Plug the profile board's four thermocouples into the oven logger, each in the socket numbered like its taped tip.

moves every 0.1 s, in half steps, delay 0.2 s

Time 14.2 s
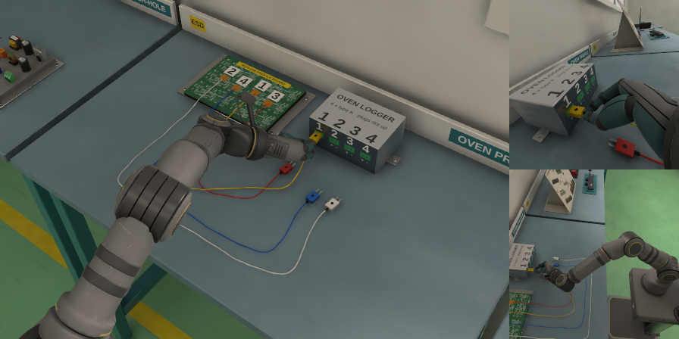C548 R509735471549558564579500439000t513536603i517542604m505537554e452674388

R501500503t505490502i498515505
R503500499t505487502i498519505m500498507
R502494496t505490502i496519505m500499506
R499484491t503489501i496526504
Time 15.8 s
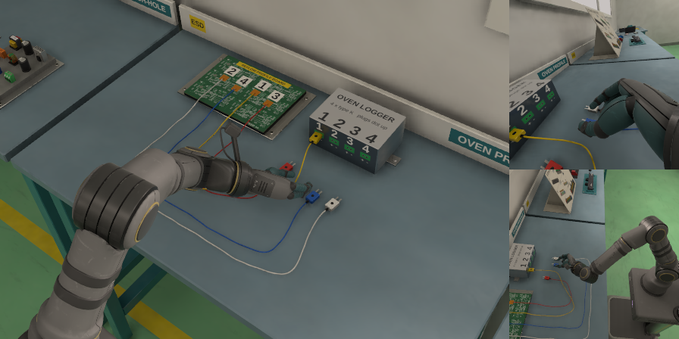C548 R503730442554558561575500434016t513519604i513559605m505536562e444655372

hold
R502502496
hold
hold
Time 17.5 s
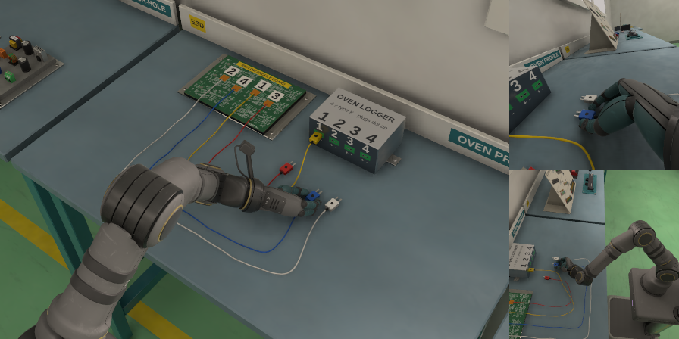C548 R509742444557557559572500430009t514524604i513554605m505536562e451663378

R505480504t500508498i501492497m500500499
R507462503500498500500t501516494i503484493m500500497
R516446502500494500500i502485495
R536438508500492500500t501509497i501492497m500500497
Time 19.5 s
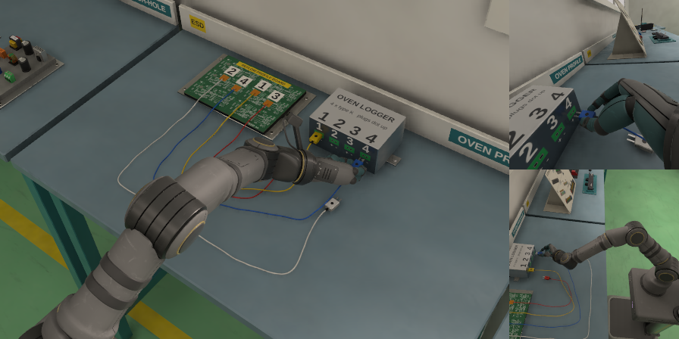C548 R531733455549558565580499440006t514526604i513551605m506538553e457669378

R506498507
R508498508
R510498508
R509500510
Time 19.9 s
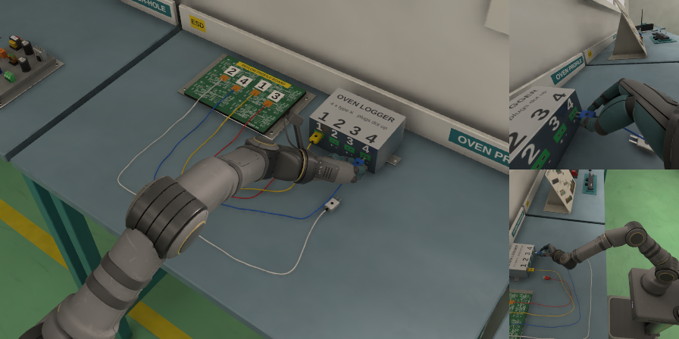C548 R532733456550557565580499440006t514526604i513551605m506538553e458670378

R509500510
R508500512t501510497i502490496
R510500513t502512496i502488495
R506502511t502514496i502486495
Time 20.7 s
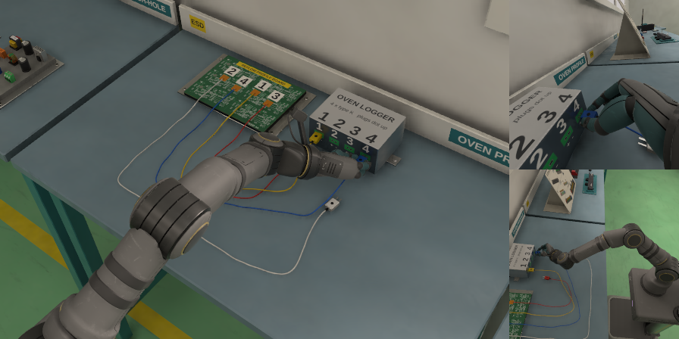C548 R534733458550557565580499440005t513527604i513551605m506538553e458672380

hold
R503502503t502510497i502490496
R502502501t499500500i500499500
Rt500499500i500501500
R501500498t500498500i500501500
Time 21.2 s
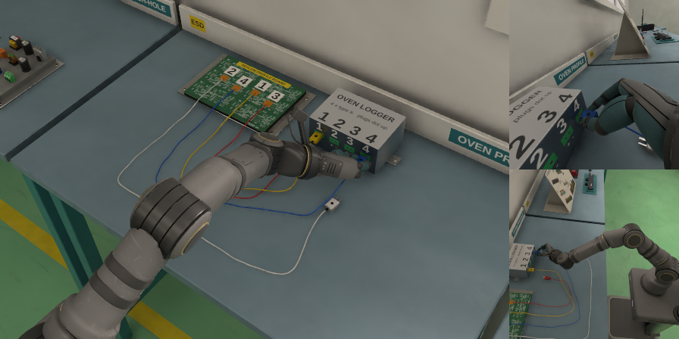C548 R534733458550557565580499440005t513527604i513551605m506538553e459672380

R499498497t501498500i500502500
R495496491
R485498479
R476502468499500502500t500502500i500497500m500499510
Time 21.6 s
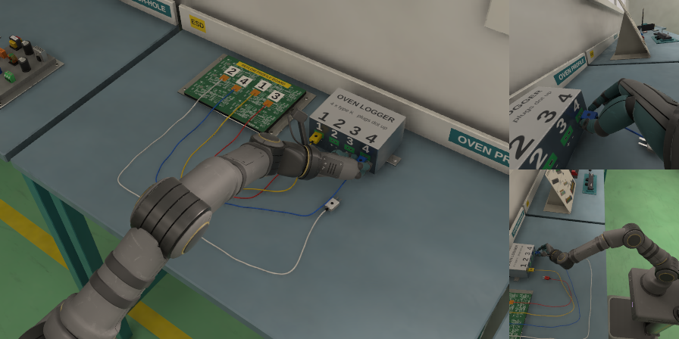C548 R534733458550557565580499440009t513524604i513553605m506538553e458672380

R476504468t500504500i501495500
R483504478
R491504490t500504500i501495500
Rt500503500
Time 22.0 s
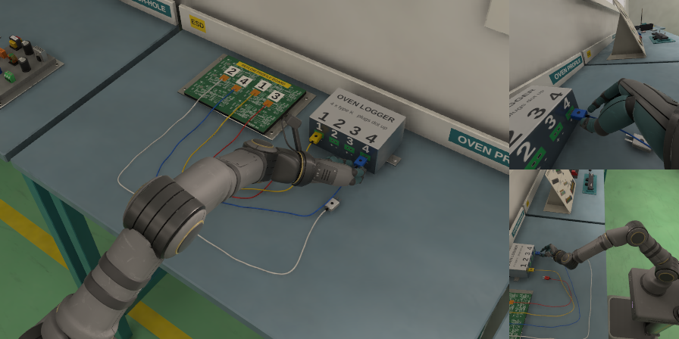C548 R530733454550557565580499440005t513526604i513551606m506536561e457669378

R499502502t500503500
Rt500503500
R502500505t500504499i500494498m500500499
R504500506t500501500i500499500m499500500
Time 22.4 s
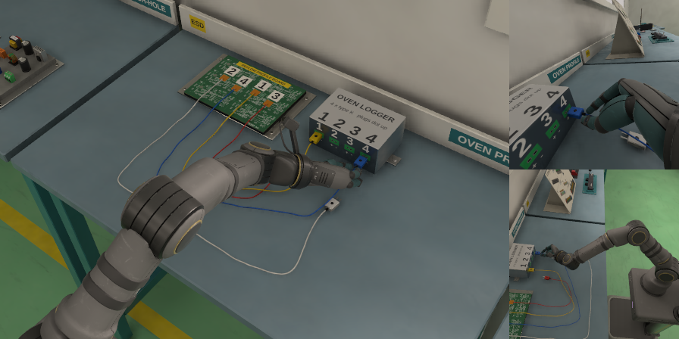C548 R530734453549557565580499440000t513530604i514547606m506537563e457668377

R507500509t500503499i500496498
R510500513t501510497i502490496m500500498
R511500515t502518493i504482492
R511500520t502515494i503485493m501500497
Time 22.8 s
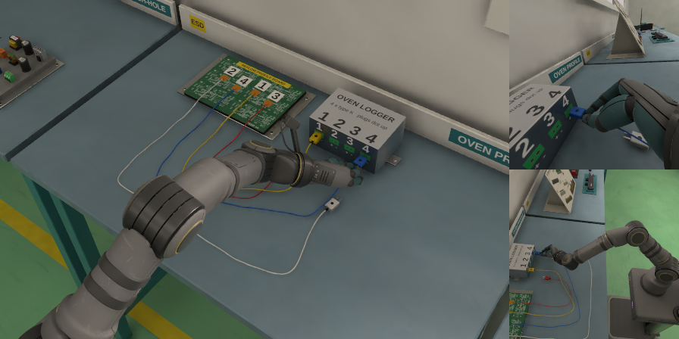C548 R530734454550558565580499440000t513532604i514544604m505537562e457669378

R512500522502500501500t502516493i503484492m500500497
R510502522t502514494i503486493
R508500518t502511496i502489495m500500497
Rt502509496i502491496
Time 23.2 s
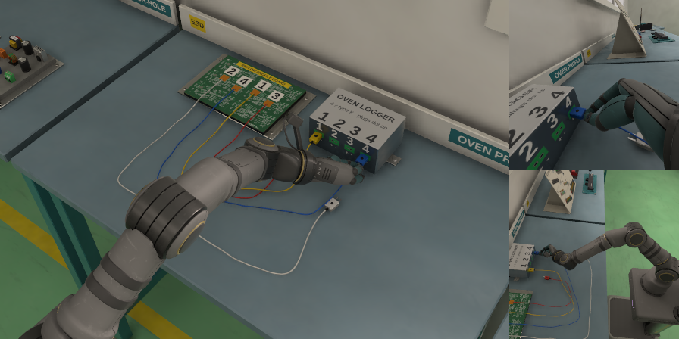C548 R531734455550558565579500439000t512535603i514542604m505537559e458670379

R508500518500498500500t501507497i501493497m500500497
Rt501506498i501494498
Rt501505498i501495498m500500498
Rt501507498i501494498m500500498
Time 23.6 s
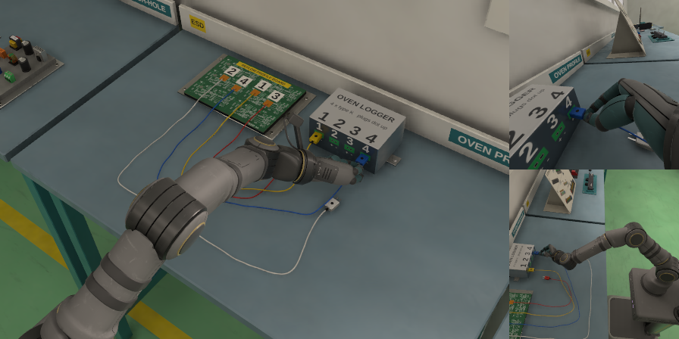C548 R531734455550558565579500439000t512534603i514541604m505537556e458671379

R506500516t501505498i501495498m500500499
R505500509t501499500i500503500m500500502
R502500505t501492501i499511501m500500504
R501498503t500489501i498513501m500500507
R499492497t500492501i498512502m500500506
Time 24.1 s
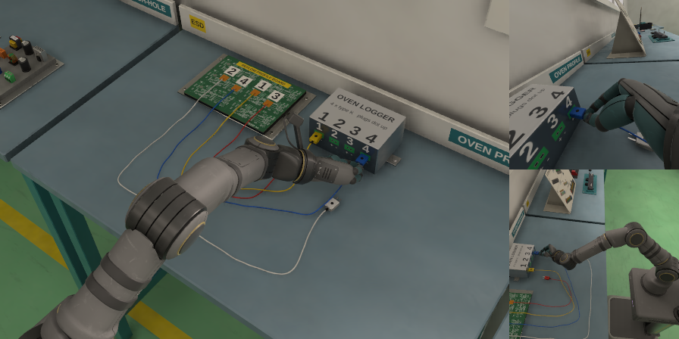C548 R531734456549558565579500439000t513534603i514542604m505537555e458671379

R499484493t500491500i499517502
R491474481500502500500t500494500i499517502
R473468465500506500500i500508500
R453470441500510500500i500499500
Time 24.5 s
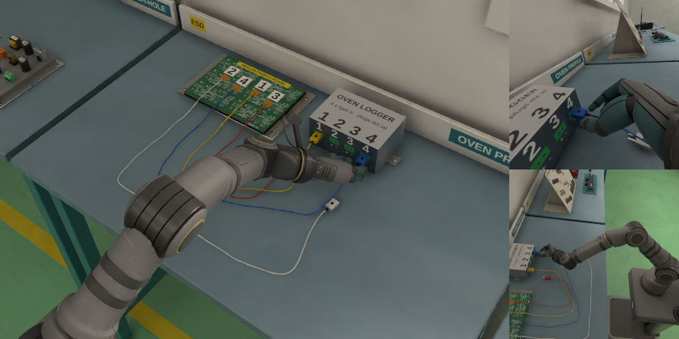C548 R531733456549558565580500440012t513523604i513557605m505537562e457669378

R432478420500514500500
R422494407500514500500
R421510404500514500500
R432524418500514500500
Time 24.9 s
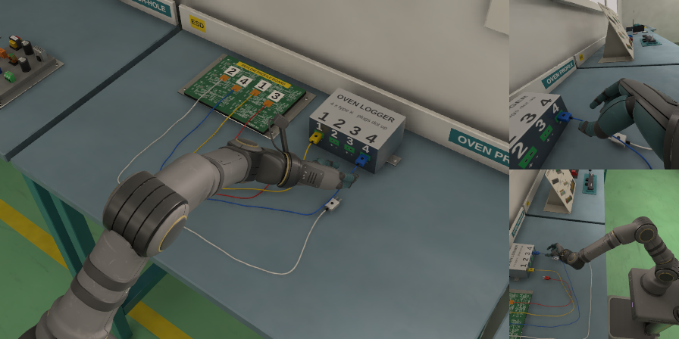C548 R523728446553557563577500436016t513520604i513560605m505537562e453662374

R448534437500516500500
R467532460
R482522480499508502500e506504502
hold
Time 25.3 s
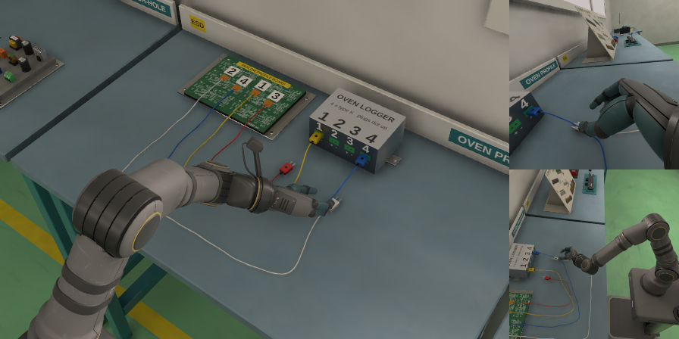C548 R513732434557557559571500430016t513520604i513559605m505537562e446655369

hold
R501502498
hold
hold
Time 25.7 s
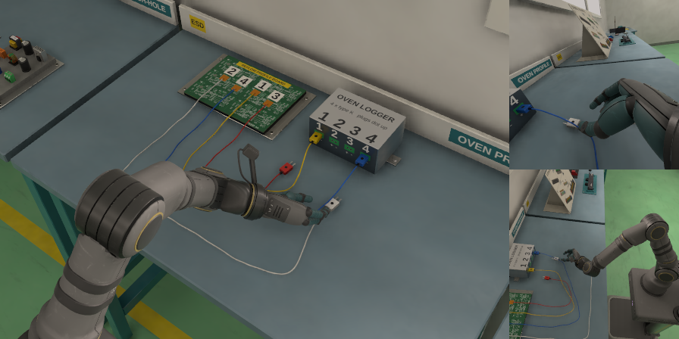C548 R511734432559558557570500428016t513520604i513559605m505537562e447655369

hold
R514514512
R529528525500498500500
R538538533
R536540532
R527534524
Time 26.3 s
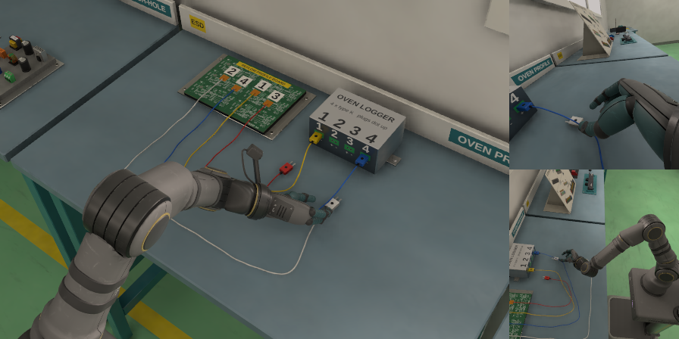C548 R513736434558558557570500429016t513520604i513559605m505537562e448657370

R517528516t500502500i500497500
R511518509t500504500i500495500
R507510505i500495500
Rt500504500i500495500
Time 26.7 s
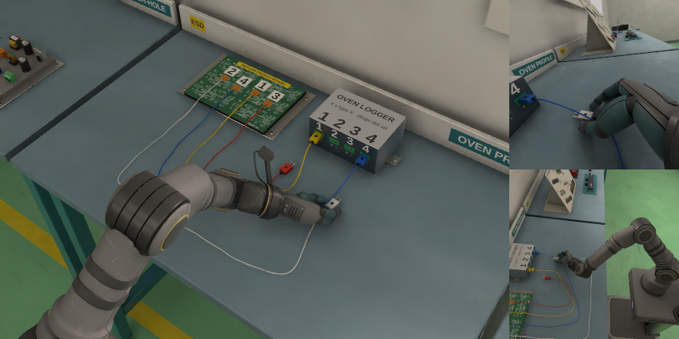C548 R518742438558558557570500429015t513520604i513558605m505537562e453663375

R503504503t499504500i500495500
R503504503i500495500
R501504503t499503500i500494500
R492502492i500495499
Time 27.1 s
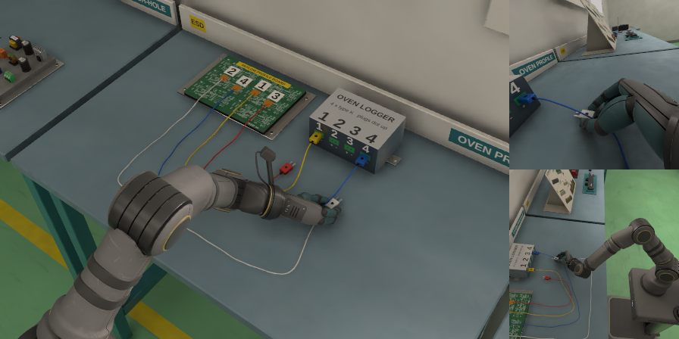C548 R518742439558557558570500429008t514525604i513553606m505537562e454664375

R482498482t500510497i501488496m500500499
R471498471500496500500t501518493i503481491m500500497
R463492463500494500500t502522492i504480491
R452476460500492500500t501518493i503484493m500500497
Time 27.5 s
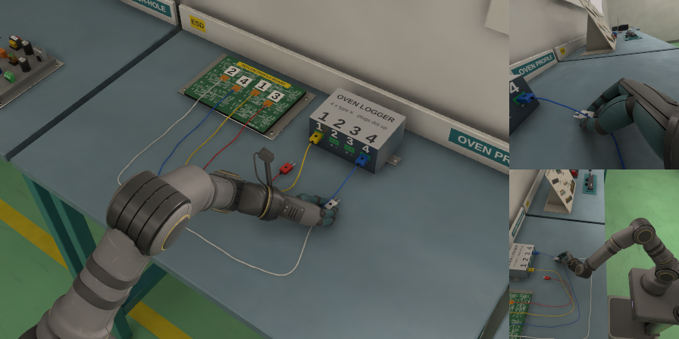C548 R517742437558557558570500429006t513525605i513550606m505537561e453663375

R444458464500492500500t500512497i502489496m500500497
R454444500500492500500t500510497i501491497
R477440545500492500500t501511497i502489496m500500497
R501450587499492502500t501510497i502490497
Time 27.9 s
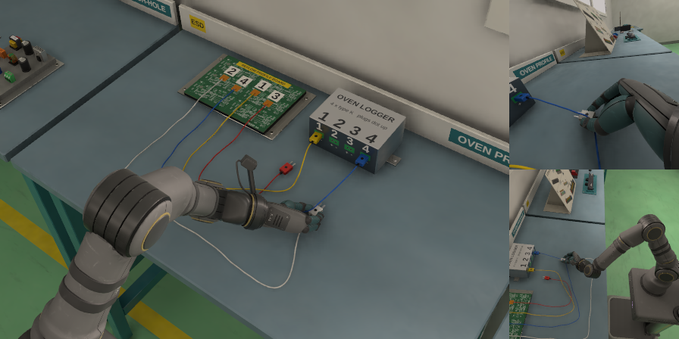C548 R509738432556557560573500432005t513526604i513550605m506537558e448657371

R519462610499492502500m500500498
R529478618500492500500t501511497i502489496m500500498
R535492619500492500500t501513496i502486495m500500498
R538504607500490500500t501515495i502484494
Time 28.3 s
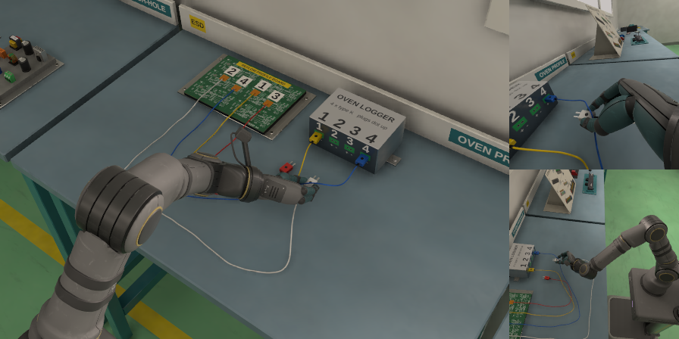C548 R509730445553558562576500435005t513526604i514550605m506537555e446656371

R538514592500490500500t501517494i502482493m500501498e534564549
R531518567t502520493i503481492m500501499
R525520545501496498500t502521492i504479490
R515514526
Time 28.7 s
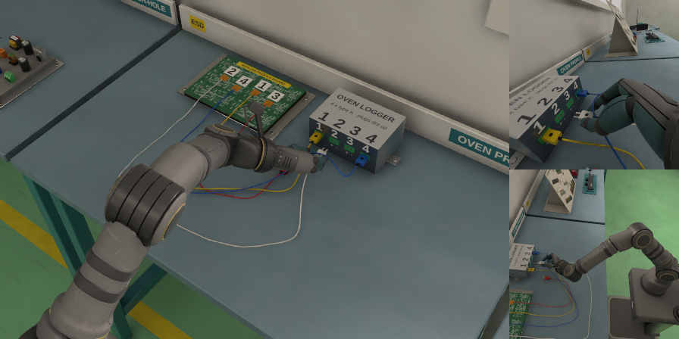C548 R514731461550558564579500439005t513526604i513550605m506538553e451665380

Rt501515495i501485494
Rt501510498i500490497
hold
R501500498
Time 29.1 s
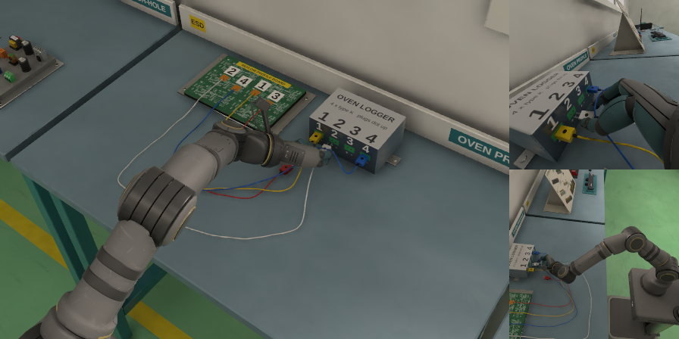C548 R517733466549558565580500440005t512526604i513549605m506538553e454671384

Rt502511497i502488496
hold
R502498501502504501500
R506496502503508503500
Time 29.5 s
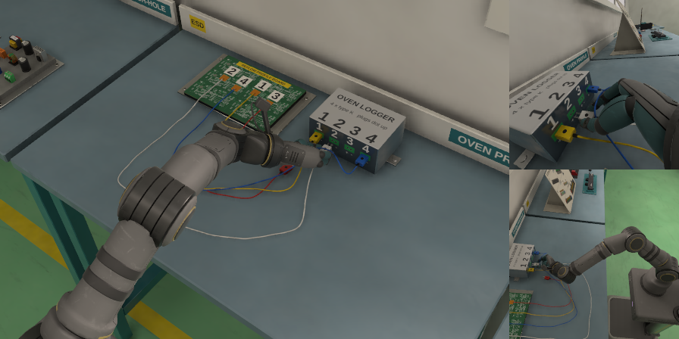C548 R517733466549558565580500440006t512525605i513550606m506538553e454671384

R507496505503510503500
R508496508
R508498508
R507498509
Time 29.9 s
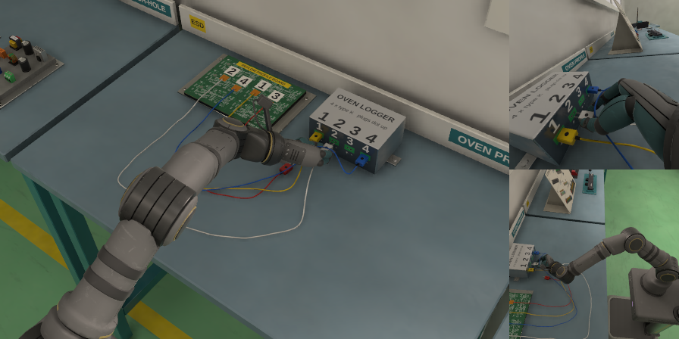C548 R518733466551558564578501437006t512525605i513550606m506538553e454672384

R507500509
R506502511
R508502512t501512497
R508502512t502514496i503486495
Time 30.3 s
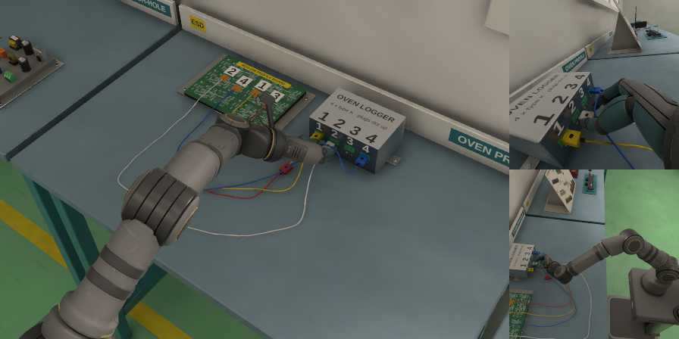C548 R519733468552558563577502436006t512526605i513550606m506538553e454674386

Rt502516495i503483494
Rt503518494i503481493
Rt503520493i503479491
Rt503522492i504477490
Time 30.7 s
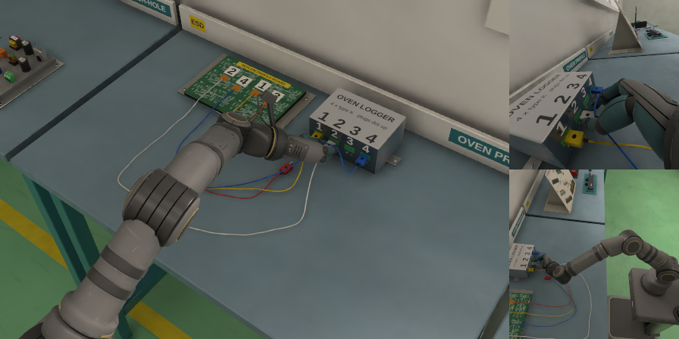C548 R519733469552558563577502436005t511527604i514550606m506538553e454675387

hold
Rt504522492
R504500506i504476489
Rt504520492i503478490
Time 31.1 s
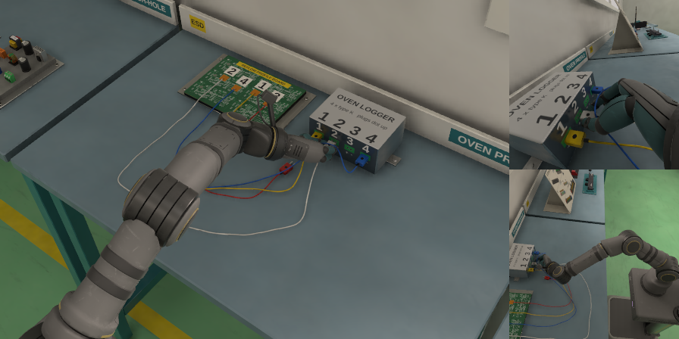C548 R519733469552558563577502436004t511527604i514550606m506538553e454675387

R503502503t503512496i502487495m500499504
R502502501t502502499i500499498m500497505
Rt502497500i499503499m500499508
R501500498i499503499
